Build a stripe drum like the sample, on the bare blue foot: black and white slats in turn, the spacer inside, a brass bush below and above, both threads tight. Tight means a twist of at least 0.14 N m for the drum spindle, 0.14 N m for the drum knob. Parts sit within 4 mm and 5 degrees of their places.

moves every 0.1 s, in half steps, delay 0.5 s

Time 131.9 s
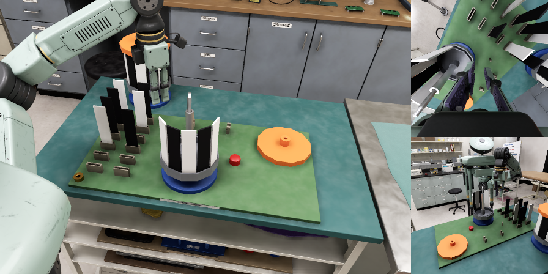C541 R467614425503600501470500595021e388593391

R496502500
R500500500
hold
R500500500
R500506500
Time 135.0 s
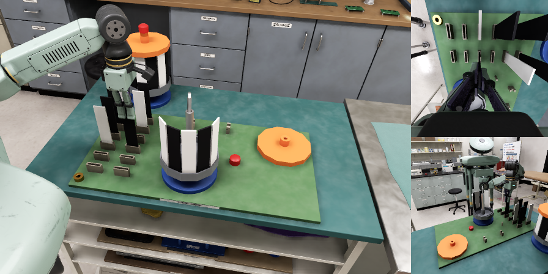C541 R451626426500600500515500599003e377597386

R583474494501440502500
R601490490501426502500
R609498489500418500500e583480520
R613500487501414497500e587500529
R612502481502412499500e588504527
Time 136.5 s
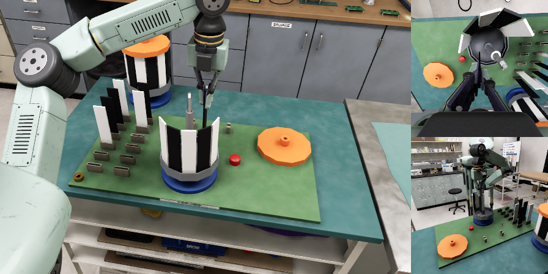C541 R507607410499600500400499509003e426581392

hold
hold
R505500502
R510502502
R514502502
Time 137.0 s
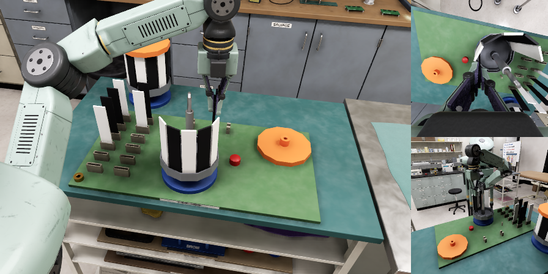C541 R510607407500600500400500497003e427580392

R513502501
R507506501
R503512501
R500520500
R500528500
R500532500
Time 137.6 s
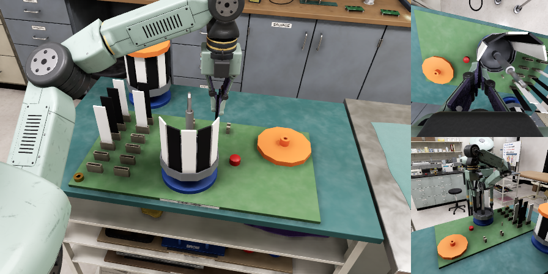C541 R512608407500600500400500498003e430580392

R500532500
R500522500
R500514500
hold
R500502500
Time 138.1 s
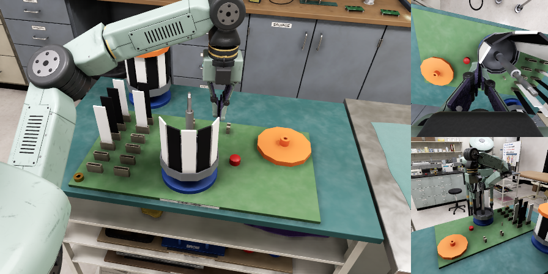C541 R513614407500600500400500498003e428583394

hold
hold
R500500500500500500512
hold
hold
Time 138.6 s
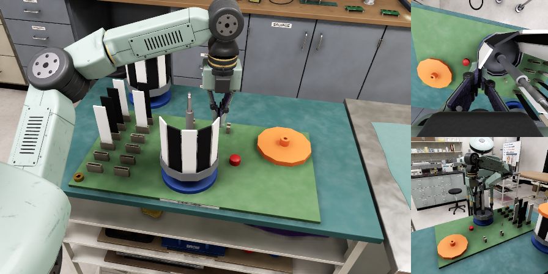C541 R513617407500600500400500497003e428584395

hold
hold
hold
hold
hold
R500488500
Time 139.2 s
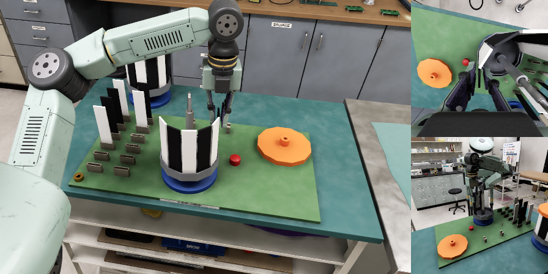C541 R513617407500600500400500497018e428584395

R498472501
R491452504500498500500
R481442511500494500500
R455450522500490500500
R432468534500484500503
R408488545500472500500
R396502546501460502500
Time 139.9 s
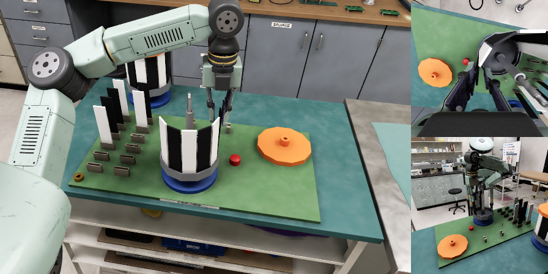C541 R512613407500600500400500497018e428582393

R387514541503444501500
R387522532503434501500e405516487
R385528527502424504500e407528489
R386532524502418504500e411518476
R385532522502416504500
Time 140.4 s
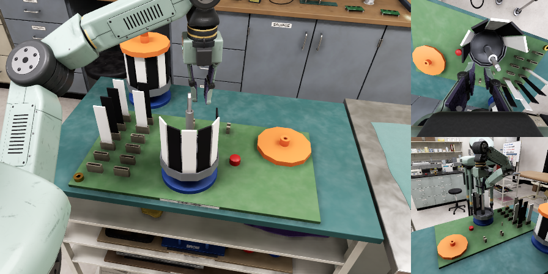C541 R496604416500600500402500480021e414579390

R384532521501418502500
R385532522498428501500
R389532521497442499500
R400528516497460499500
R420522511498478496500
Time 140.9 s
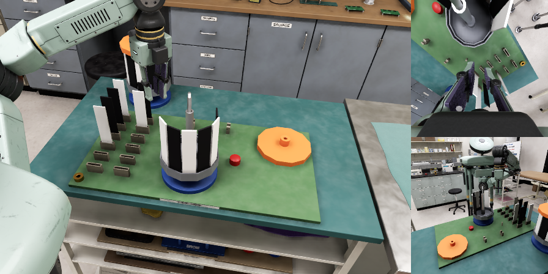C541 R466611423498600503435501424021e388582384

R443516510498490496500
R466510506
R486504502500500500500
R496502500
R500500500e497506503
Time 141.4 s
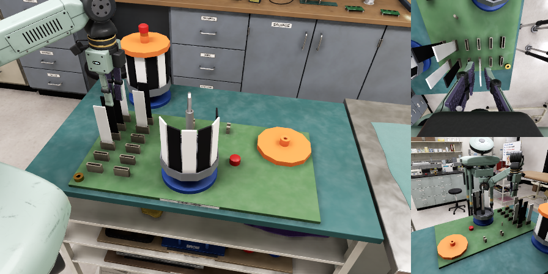C541 R437619428498600500482500402021e370584372

hold
hold
hold
hold
R500506500
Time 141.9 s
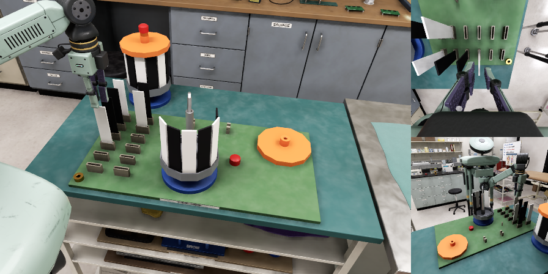C541 R431621429500600500485500401021e367586371

R500514500
R500528500
R500536500
R500540500
R501534502
R500524500
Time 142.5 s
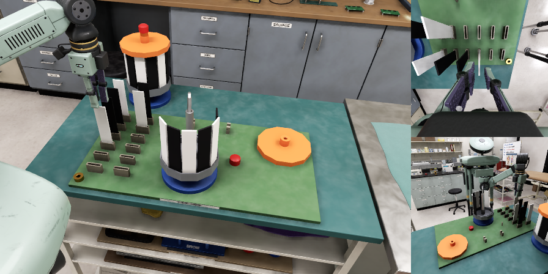C541 R431622429500600500484500401021e367587371

R500514500
R502506499
hold
R500500500
R500500500502500499479
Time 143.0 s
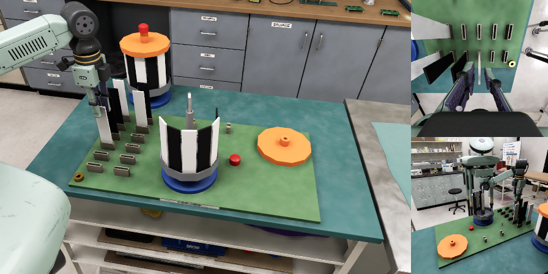C541 R431630430500600500484500401021e365591372

hold
hold
hold
hold
hold
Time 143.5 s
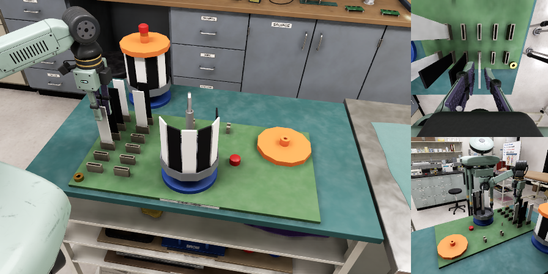C541 R431632430500600500484500401021e365591372

hold
hold
R500488500
R500472500
R500448500
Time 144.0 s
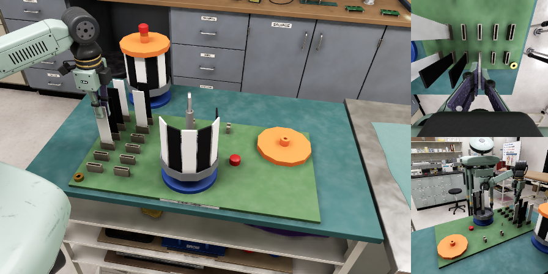C541 R431632430500600501484501401004e364591372

R500430500
R504420498498502501500
R514422496498506501500
R534434494500512500500e537476514
R557454490501518502500
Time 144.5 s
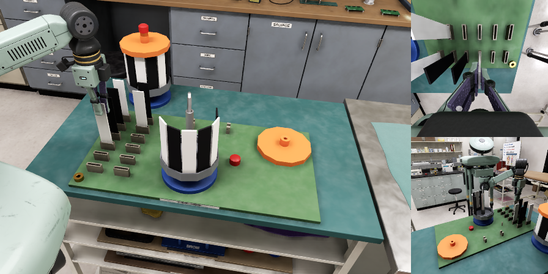C541 R431626430500600501484501401003e366589371

R583476485501526502500
R600490480500532500500
R607498479499534498500
R611500479499536498500
R611502479500536500500
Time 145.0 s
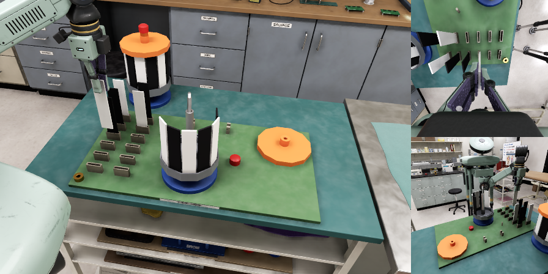C541 R438608428500600500477500403003e374581373

R614502476502536499500e576506543
R614502476501536497500e583526553
R611502479499536498500e589526548
R611502479500536500500e593514531
R607502479502534499500e591504519
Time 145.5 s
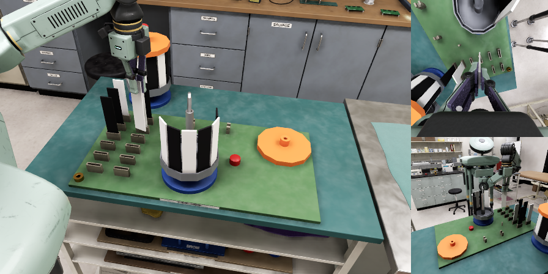C541 R465607423499600499448499415003e392578383

R591500479501530497500
R574500485499524498500
R551500491500516500500
R531502495502510499500
R514500498
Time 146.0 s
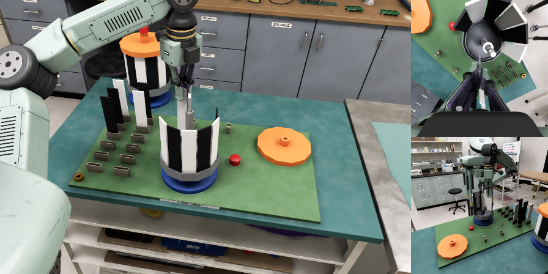C541 R495607417499600500423499436003e416582393

R504500498
hold
hold
R503500503
R508502508
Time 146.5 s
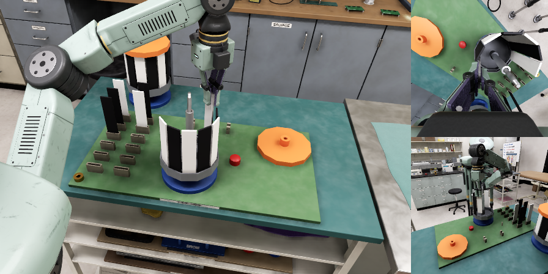C541 R507607414500600500415500447003e427583394

R510502509499500498500
R510502509
R507506506
R503512501
R500520500
R500528500
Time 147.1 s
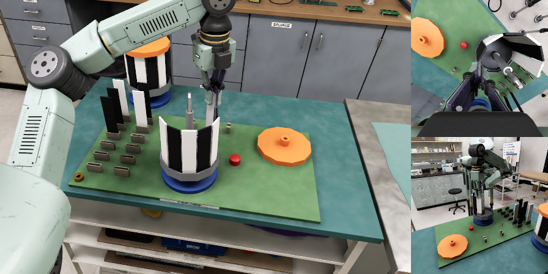C541 R509608415500600500415500447003e429583394

R500532500
R500530500
R500524500
R500514500
R500506500
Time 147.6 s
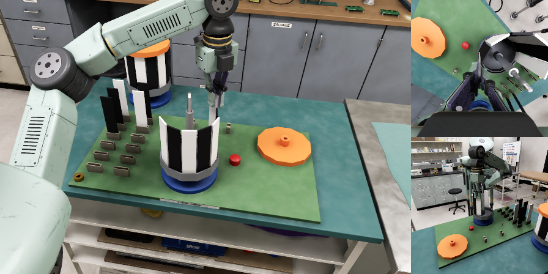C541 R510611416501600500415501447003e428585395

hold
hold
hold
R500500500500500500512
hold
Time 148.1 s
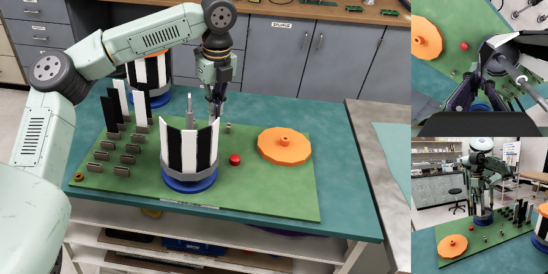C541 R510617416501600500415501447003e427587396

hold
hold
hold
hold
R500488500
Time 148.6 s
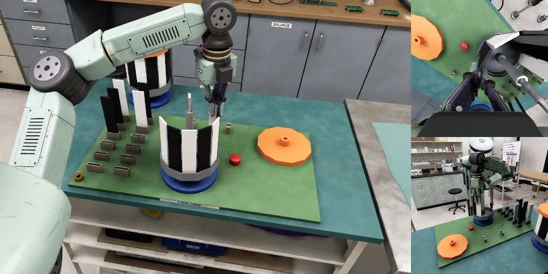C541 R510617416501600500415501447008e427587396

R498474501
R494454501497494499500
R483444505494488496500
R461452515487474490500
R436472524484460488503
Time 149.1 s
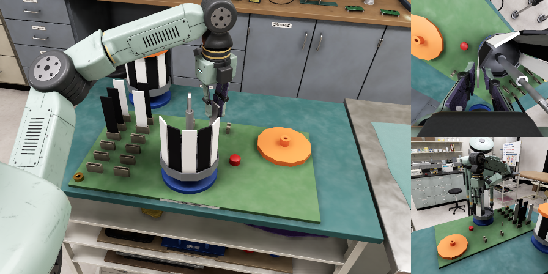C541 R510617416501600500415501447018e427586396

R413494532485454487500e408516504
R400510536488454488500
R390520538494458496500
R391526535500468504500
R393528534504474509500
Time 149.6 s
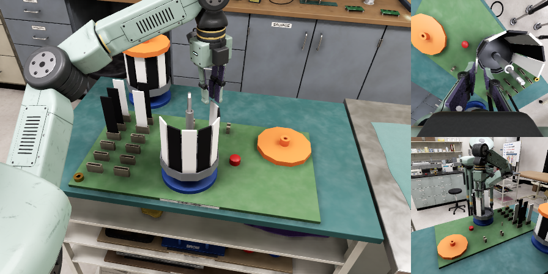C541 R504605418506600494423501436018e421583394

R389530536505474511500
R391528535505474511500
R389528536503474512500e438512473
R393528534503476512500e445514474
R395526534502476510500
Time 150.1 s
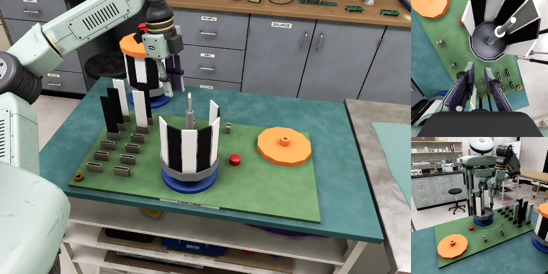C541 R477609427513599493451500413021e395587391

R406524529502478510500
R426518522501484508500
R448514516501488508500
R469508509
R486502504501498502500
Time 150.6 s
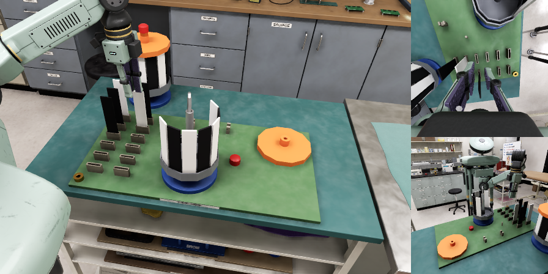C541 R448617437505600499473500404021e379590383

hold
hold
hold
R501506502
R501516502
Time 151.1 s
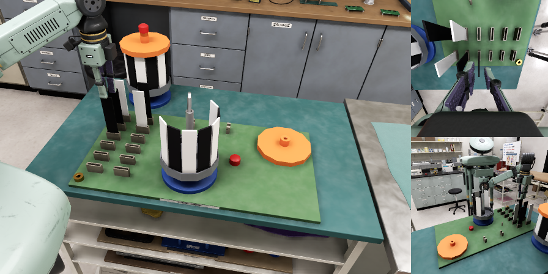C541 R433621441500600500484500401021e374590380

R502528499
R502536499
R503538501
R501536502500498500500
R501526502
R500516500
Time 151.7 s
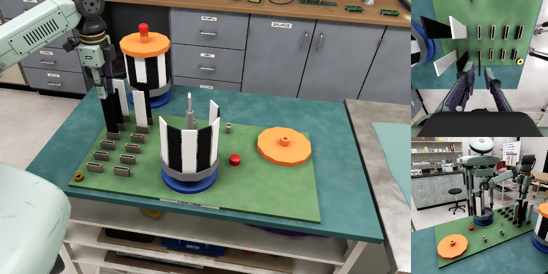C541 R433623441500600500484500401021e373592380

hold
hold
hold
R500500500500500500479
hold
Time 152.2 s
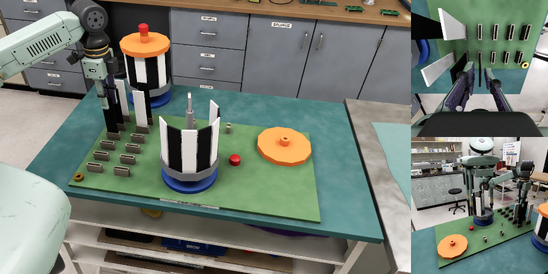C541 R433631442500600500485500401021e371595380

hold
hold
hold
hold
hold
hold
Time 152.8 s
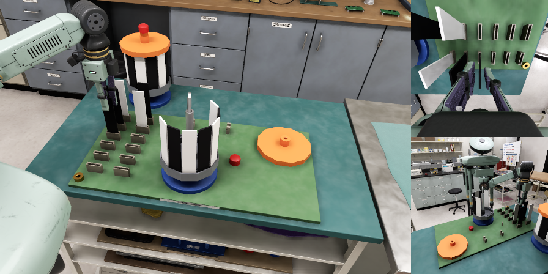C541 R433632442500600500485500401015e371595380

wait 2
R500486500
R500470500
R500446500
R502426499e526470504
R512420497500502500500
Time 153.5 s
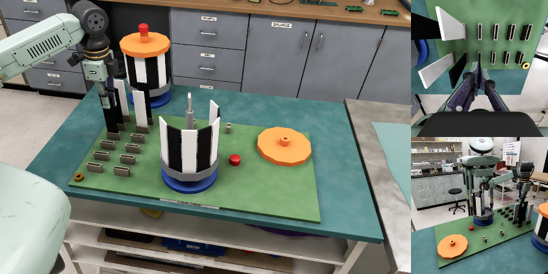C541 R433632442500600500485500401003e371595380

R526426495
R552444490501506502500
R576466484501508502500
R598486479500510500500
R610496477499512498500
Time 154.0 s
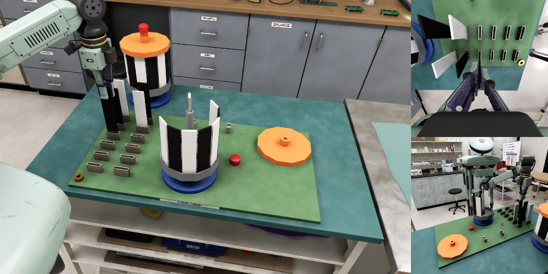C541 R433619441500600500485500401003e376589380

R617500477500512500500
R616500475500510500500e574496529
R618500474499510498500e578498527
R614500476501512497500e580498523
R615500473502514499500
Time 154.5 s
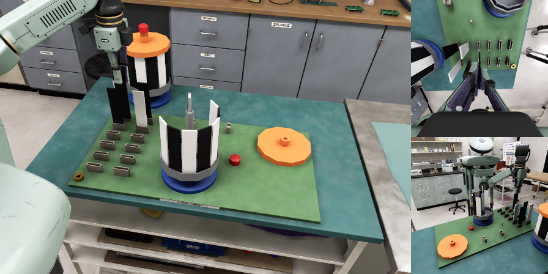C541 R452609437500600500478500402003e390582385

R611502473502516499500
R598502474499518498500
R579502480499518498500
R553504487502514499500
R534502492502510499500
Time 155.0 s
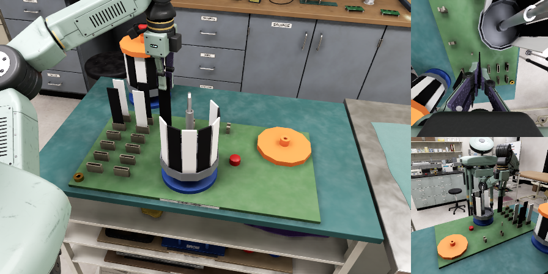C541 R482609431499600500468500405003e411581392

R515502495499506498500
hold
hold
hold
R497500493
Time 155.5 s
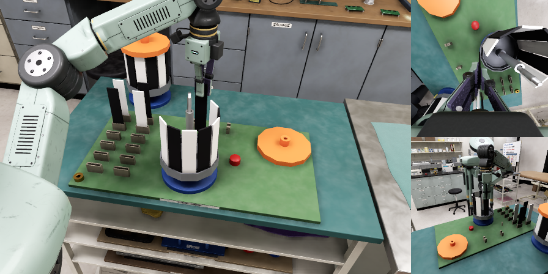C541 R504609426499600500455500411003e427582393

R493500488502502499500
R492500486
R493500488
R497506493
R499510498
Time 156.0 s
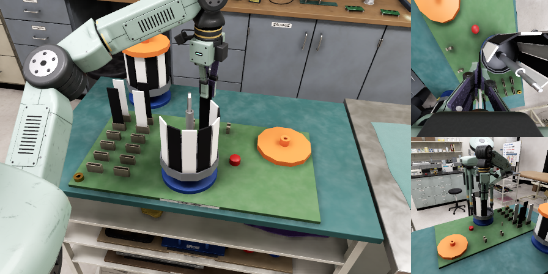C541 R505610425500600500453500412003e427582393

R500516500
R500522500
R500524500
R500524500
R500518500
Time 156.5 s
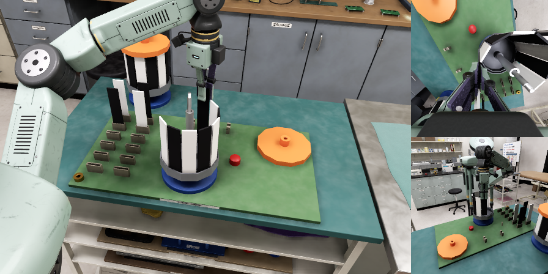C541 R503610422501600500452501412003e423582393

R500512500
hold
hold
hold
R500500500
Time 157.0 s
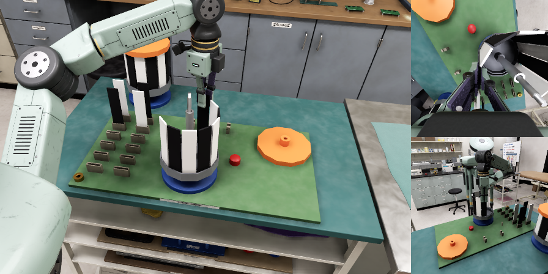C541 R503616422500600500452501412003e422584394

R500500500501500502512
hold
R500500500500500500500
hold
hold
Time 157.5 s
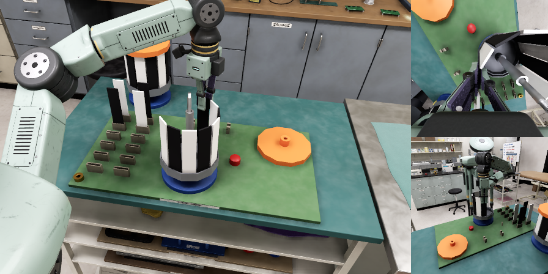C541 R503617422501600500452501412003e421584395

hold
hold
hold
hold
hold
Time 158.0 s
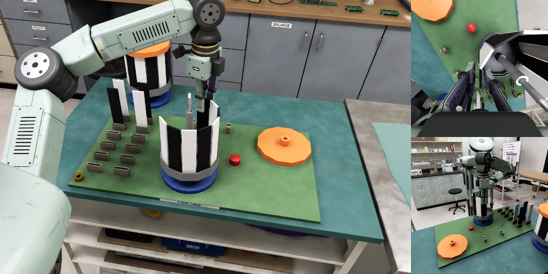C541 R503617422500600501453500412018e422584394

hold
R500488500
R500474500
R496456502500506500500
R490450507500516500500
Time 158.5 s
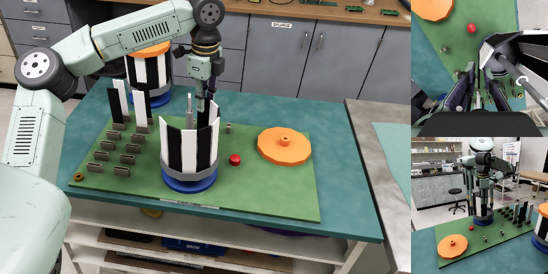C541 R503617422500600501453500412018e422584394

R479464516500536500500
R466488528500558500503
R452514539499578498503
R445530544497592499500
R440536548497598499500e463550525
